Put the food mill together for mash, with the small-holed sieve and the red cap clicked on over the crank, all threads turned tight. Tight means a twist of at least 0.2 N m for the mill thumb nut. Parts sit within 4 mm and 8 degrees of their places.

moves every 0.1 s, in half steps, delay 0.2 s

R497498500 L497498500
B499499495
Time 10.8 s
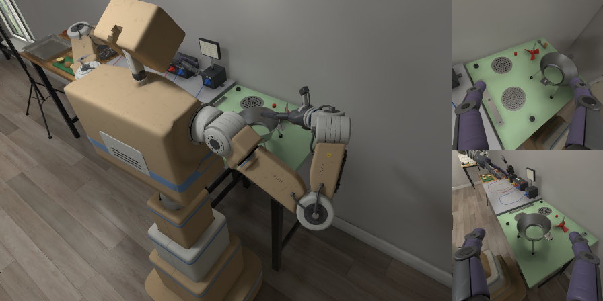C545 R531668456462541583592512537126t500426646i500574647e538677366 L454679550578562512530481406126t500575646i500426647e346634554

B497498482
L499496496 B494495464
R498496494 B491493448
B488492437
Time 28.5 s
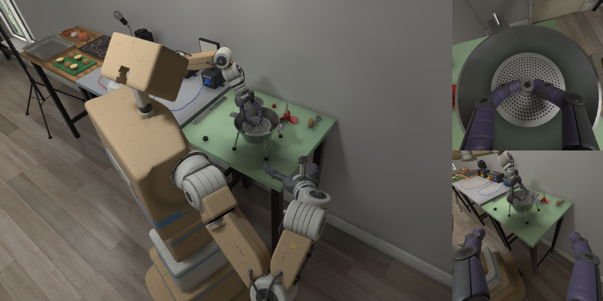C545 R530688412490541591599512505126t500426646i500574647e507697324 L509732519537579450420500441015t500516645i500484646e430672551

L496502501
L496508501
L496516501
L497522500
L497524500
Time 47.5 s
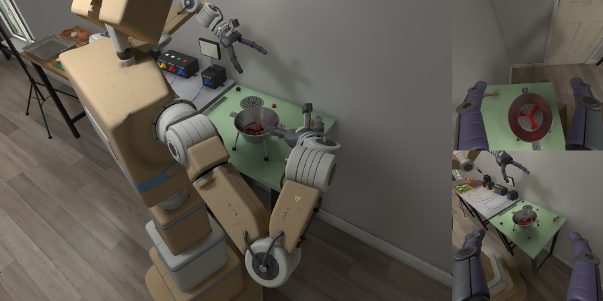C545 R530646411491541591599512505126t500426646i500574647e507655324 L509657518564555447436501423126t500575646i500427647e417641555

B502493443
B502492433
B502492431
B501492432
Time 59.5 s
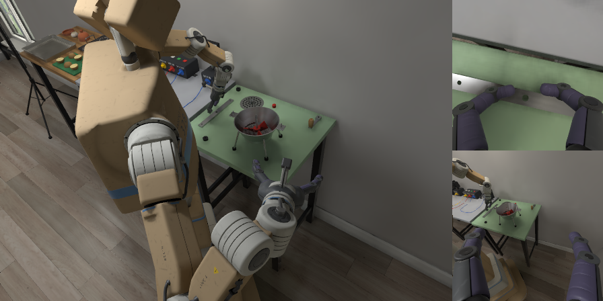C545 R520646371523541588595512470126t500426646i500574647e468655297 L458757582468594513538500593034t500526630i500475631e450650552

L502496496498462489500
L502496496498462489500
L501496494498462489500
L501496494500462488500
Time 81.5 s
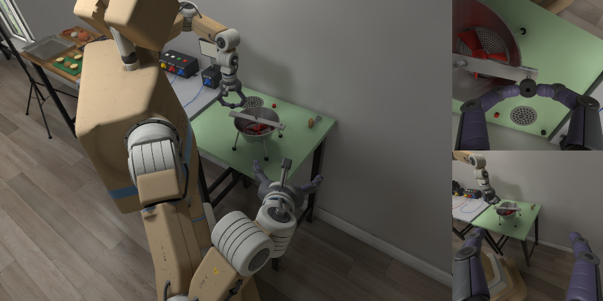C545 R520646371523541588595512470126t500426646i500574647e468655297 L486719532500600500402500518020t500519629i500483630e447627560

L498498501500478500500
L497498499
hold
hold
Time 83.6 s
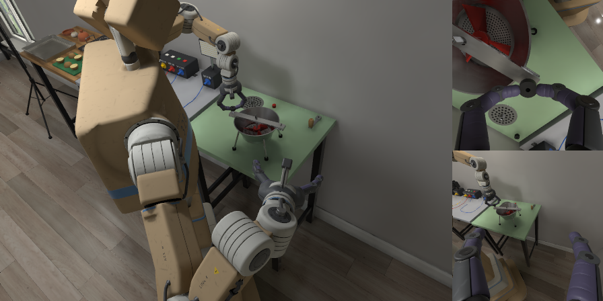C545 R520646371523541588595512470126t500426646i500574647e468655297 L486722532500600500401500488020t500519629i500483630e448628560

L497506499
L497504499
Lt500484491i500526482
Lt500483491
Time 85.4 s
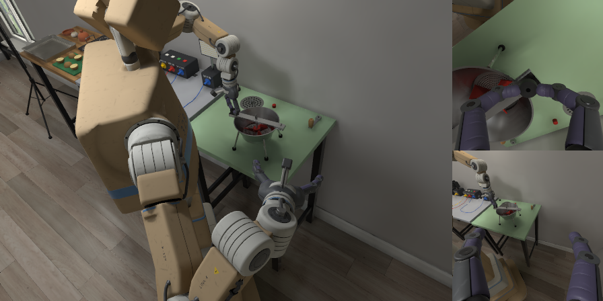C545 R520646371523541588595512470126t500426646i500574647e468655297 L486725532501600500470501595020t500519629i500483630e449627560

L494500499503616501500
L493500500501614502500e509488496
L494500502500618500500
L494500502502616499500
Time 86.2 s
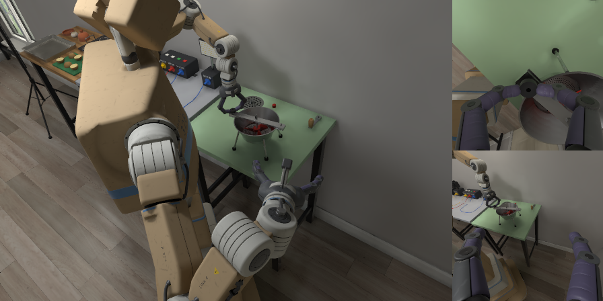C545 R520646371523541588595512470126t500426646i500574647e468655297 L485725531501600500595499532020t500520630i500483630e450624559

L498500504500614500500
L498500504500616500500
Re502498499 L499500503502616499500e500504500
L499500503502614499500
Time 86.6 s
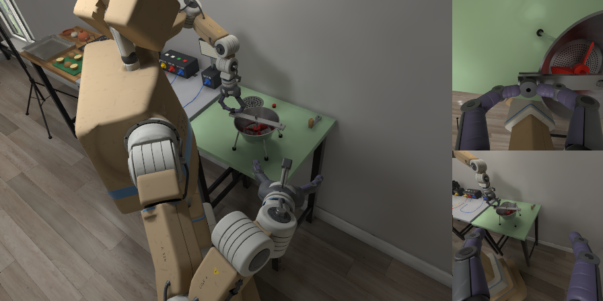C545 R520646371523541588595512470126t500426646i500574647e468655297 L485725532501600500589499454020t500520630i500483630e451622559

L499500503502614499500
L501500502500616500500
L501500502500610500500
L501500502500590500500
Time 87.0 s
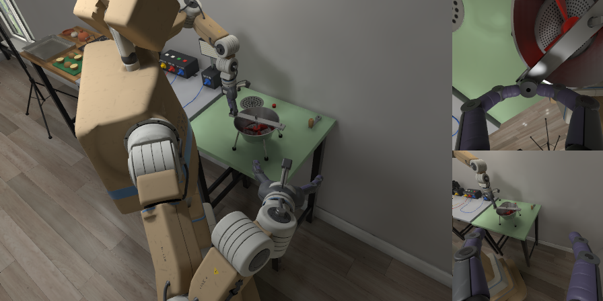C545 R520646371523541588595512470126t500426646i500574647e468655297 L485725532501600500516500401020t500519630i500483630e451622559

L500500500499566498500
L500500500499538498500
hold
L500498500500502500500
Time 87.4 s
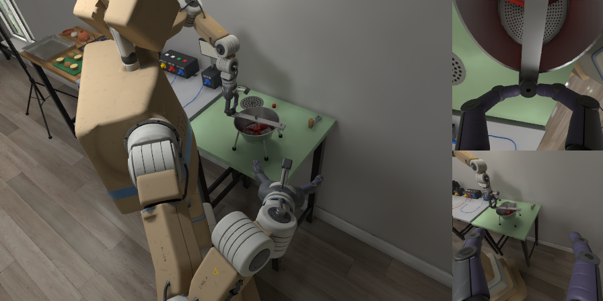C545 R520646371523541588595512470126t500426646i500574647e468655297 L485725532501600500459500409020t500519630i500483630e452621558

hold
Lt500486493i500522487
Lt500495498i500508497
Lt500501500i500499500
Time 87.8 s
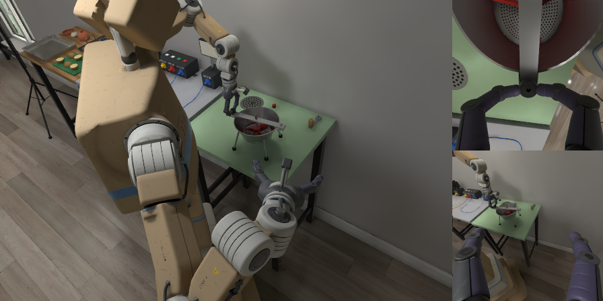C545 R520646371523541588595512470126t500426646i500574647e468655297 L485725532500600500456500410020t500519630i500483630e452621558

L500500500500496500500t500503500i500497500
L498500501500492500500t500505500i500495500
L497498499500478500500t500506501i500493500e506496498
L496498501500460500500t500504500
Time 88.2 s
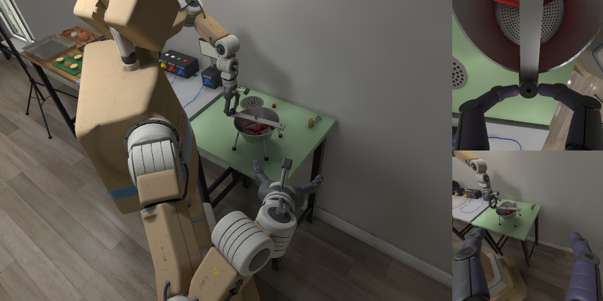C545 R520646371523541588595512470126t500426646i500574647e468655297 L486725532501600500457500410023t500521630i500482630e452621558

L496496501500428500500t500501500
L496496501500404500500i500499500
L497498499500392500500t500499500
L497498499500386500500t500499500
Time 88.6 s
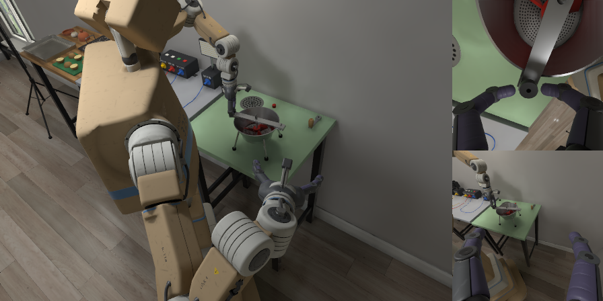C545 R520646371523541588595512470126t500426646i500574647e469655297 L486725532501600500494500400035t500526630i500475630e452621559

L497498499499386498500
L496498501499388498500e496508501
L494498499500388500500
L496496498500390500500
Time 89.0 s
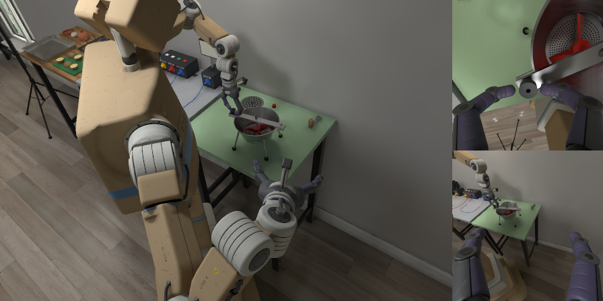C545 R520646371523541588595512470126t500426646i500574647e469655297 L485725532501600500568499427034t500525630i500475630e450624559

L498498497498388501500
L499496498497386499500
L497498499500388500500e498508501
L499498498500388500500
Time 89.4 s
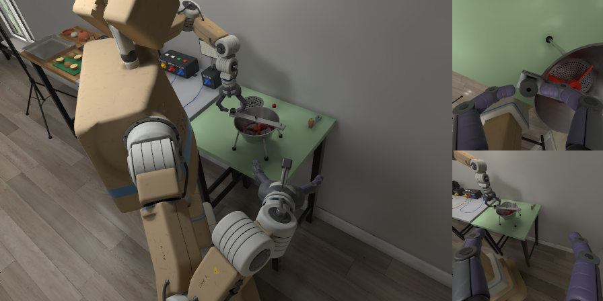C545 R520646371523541588595512470126t500426646i500574647e468655297 L485725531501600500600499498033t500525630i500475630e449626560

L499496498500388500500
L499496498500388500500e500504500
L499498498500386500500
L500498500497386499500
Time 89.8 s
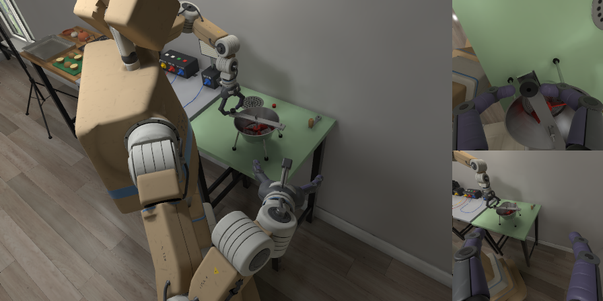C545 R520646371523541588595512470126t500426646i500574647e468655297 L485725531501600500571499570033t500525630i500475630e448628560

L500498500497386499500
L498498501500390500500
L498496501500390500500e503504498
L500496500498386501500
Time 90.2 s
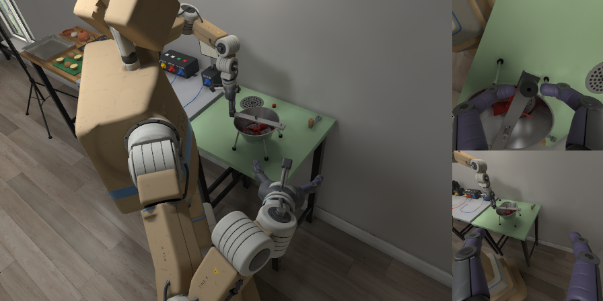C545 R520646371523541588595512470126t500426646i500574647e468655297 L486725531501600500499500600033t500525630i500475630e448629560

L500498500498386501500
L498498501500388500500
L498498501500386500500
L498496501499388498500e498500501
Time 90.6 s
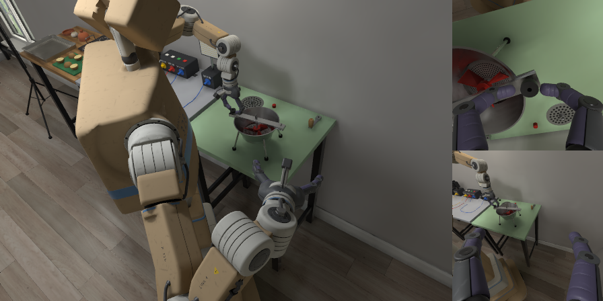C545 R520646371523541588595512470126t500426646i500574647e468655297 L486725531500600500427500568033t500525630i500475630e448631560

L499496503499388498500
L497496502500392500500
L497498502498410501500
L498498501500436500500
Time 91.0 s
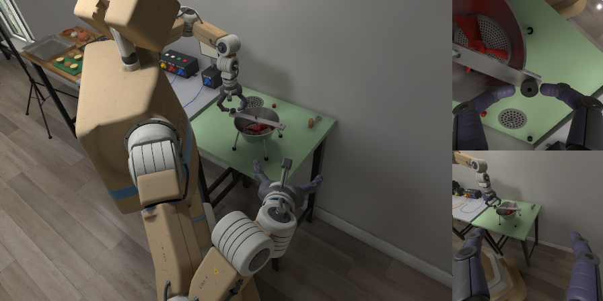C545 R520646371523541588595512470126t500426646i500574647e468655297 L486724532501600500400501494033t500525630i500475630e447632560

L497498499500464500500
L497498499
hold
hold
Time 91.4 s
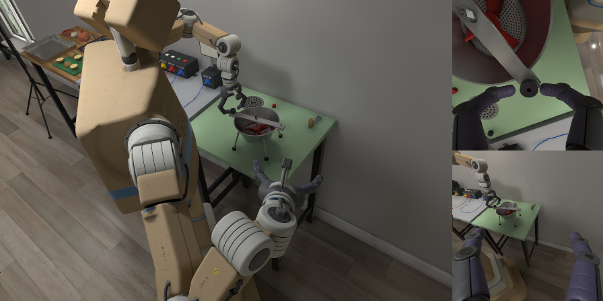C545 R520646371523541588595512470126t500426646i500574647e468655297 L486724532500600500410500455033t500525630i500475630e447633560

Lt500495500i500505500
hold
L497498499499502498500i500505500
L498498501499504498500t500502500i500505500
L500498500500504500500i500505500
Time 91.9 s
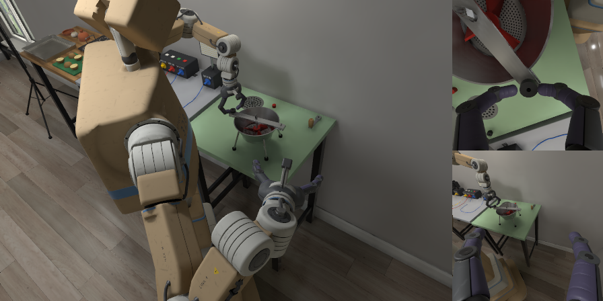C545 R520646371523541588595512470126t500426646i500574647e468655297 L486724532500600500410500456027t500522630i500478630e447633560

L500498500500506500500i500505500
L497498499500522500500t500497499i500504498
L496498501500542500500t500489495i500514492
L496498498502572499500t500488494i500515490
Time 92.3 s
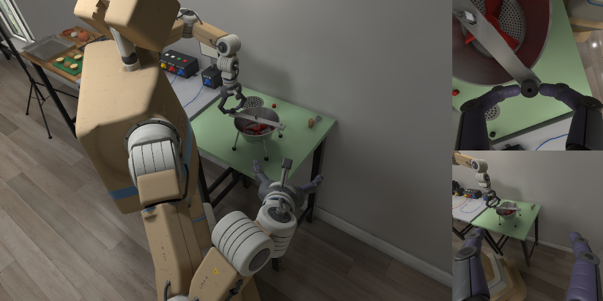C545 R521646371523541588595512470126t500426646i500574647e468655297 L486724532501600500408500460024t500524630i500483631e446633560

L496498498502596499500t500490495i500515491
L498496497502610499500t500489495i500518490e508490497
L496496498500614500500t500487494i500520488
L497498499500612500500t500485493i500523486
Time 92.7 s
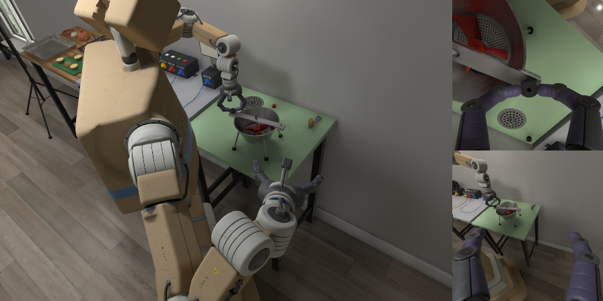C545 R520646371523541588595512470126t500426646i500574647e468655297 L486725532501600500401501514020t500520629i500484630e446633560

L497498499502612499500t500483491i500525484e508492497
L497498499502614499500t500482489i500527481
L497498499500612500500
L497498499500614500500
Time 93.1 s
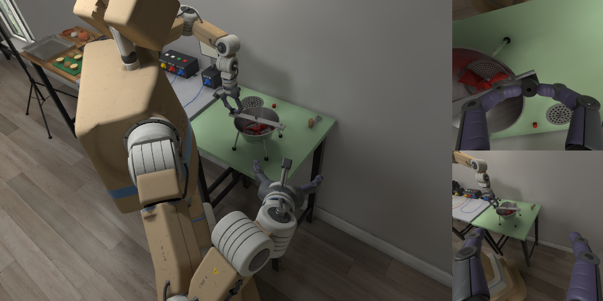C545 R520646371523541588595512470126t500426646i500574647e468655297 L486724531501600500441501581020t500520630i500484630e447631560

L497498499502614499500e509486499
L497498499502614499500
L497498499502610499500
L498498501502610499500
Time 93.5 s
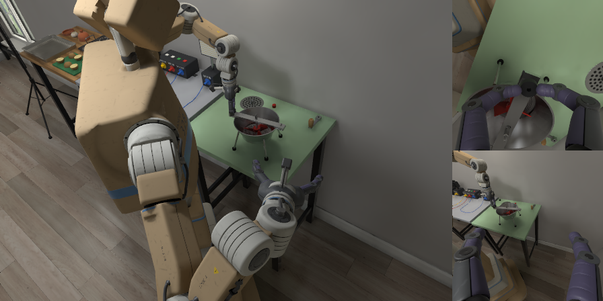C545 R520646371523541588595512470126t500426646i500574647e468655297 L485724531501600500518500598020t500520630i500484630e448629560

L498498501502614499500
L498498501500614500500
L498498501500614500500e509486496
L498498501502612499500
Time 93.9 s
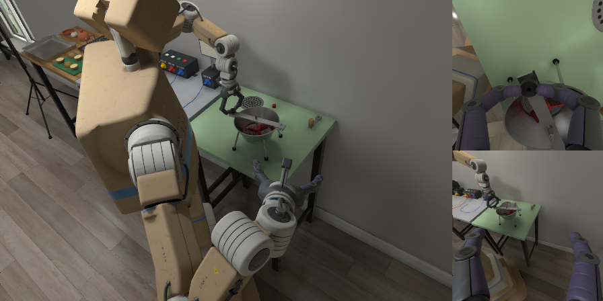C545 R520646371523541588595512470126t500426646i500574647e469655297 L485724532501600500583499555020t500520630i500484630e448627560

L498498501502614499500
L498498501502612499500
L500498500502614499500
L500498500502614499500
